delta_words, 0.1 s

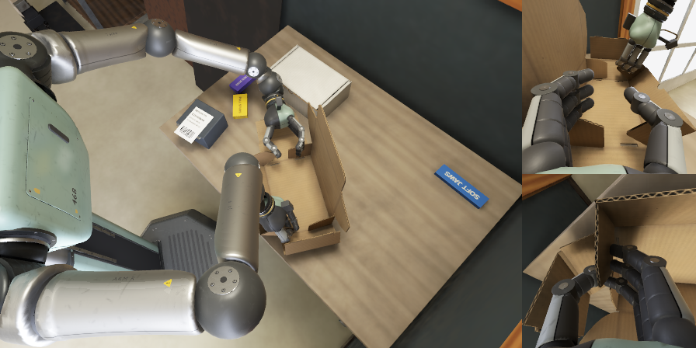R -25 903 227, 35 93 -14, -14 20 97, 0, tips 0 -8 143, 23 9 147, 0 7 147, -23 -4 141. L -17 861 447, 20 7 -98, -98 2 -20, 41, tips 0 30 144, 23 -28 147, 0 -29 147, -23 -28 147. Base. Camera 967, -10 91 40, 99 11 0

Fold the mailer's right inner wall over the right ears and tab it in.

R right 5 down 8 tipnear 1 tipleft 5 open 1t500519489i500485493m500483492r500500500 L left 1 down 7 tipleft 1t500500500i500500500m500500500r500497500 B500500500
